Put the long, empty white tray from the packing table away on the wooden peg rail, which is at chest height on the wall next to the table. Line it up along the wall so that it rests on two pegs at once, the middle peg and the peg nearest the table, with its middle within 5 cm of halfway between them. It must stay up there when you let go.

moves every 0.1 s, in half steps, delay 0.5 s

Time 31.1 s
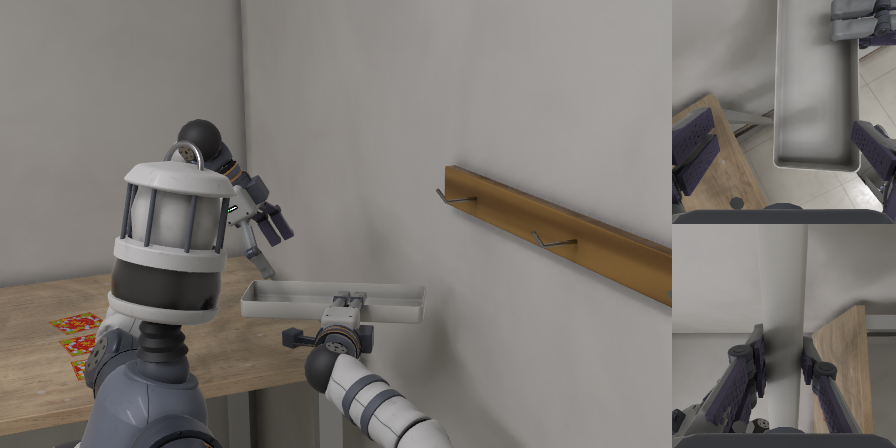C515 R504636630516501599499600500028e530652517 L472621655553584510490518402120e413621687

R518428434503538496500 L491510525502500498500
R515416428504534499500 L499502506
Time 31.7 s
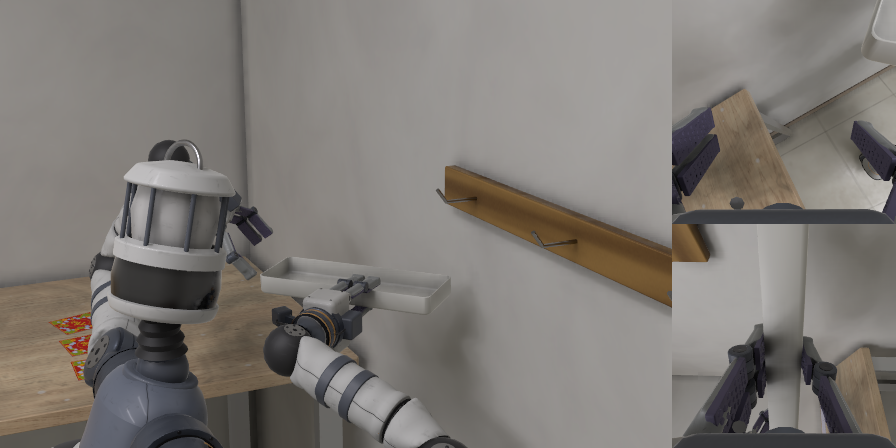C515 R509622616550497586502600501028e529647526 L464628678562578513491523403120e397639692

R507410424502522498500e449408420 Le502500498
R513412425502522498500e442422416
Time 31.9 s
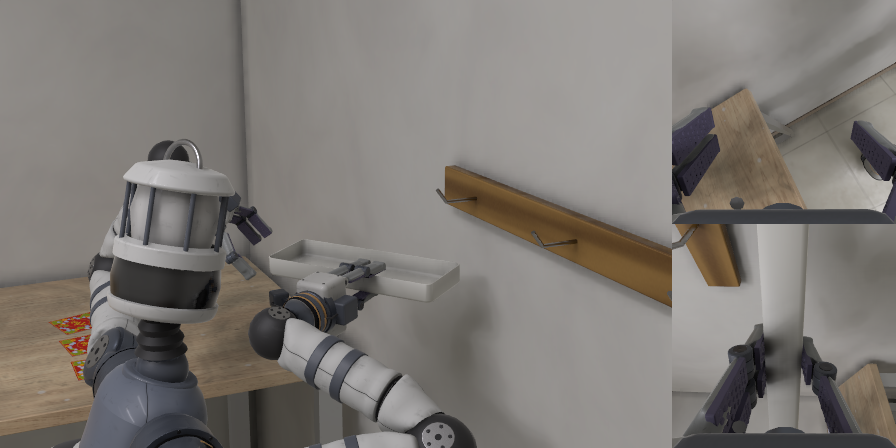C515 R511613609559496581503600503028e528638525 L464628678561578514492523403120e398639692

R524416425502524498500e449446432
R541422430504526499500e467472456
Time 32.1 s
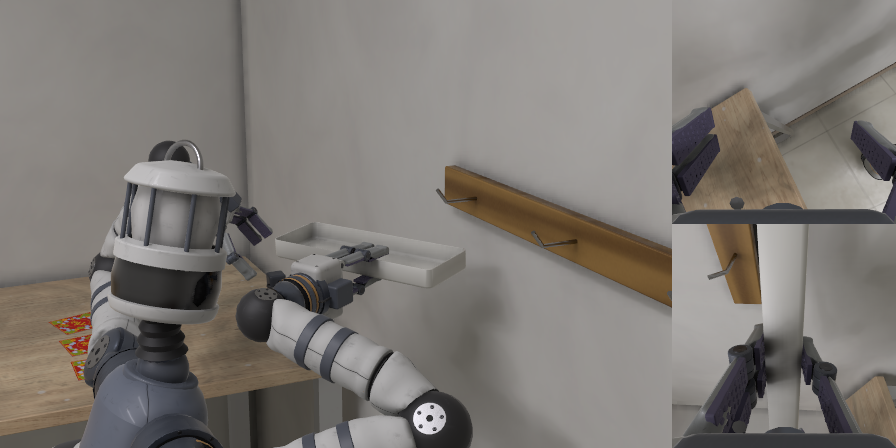C515 R511604601566496575503600502028e525629520 L464628678561578514492523403120e398639692

R567436441502528498500e485492473
R589452457503528496500e499506482
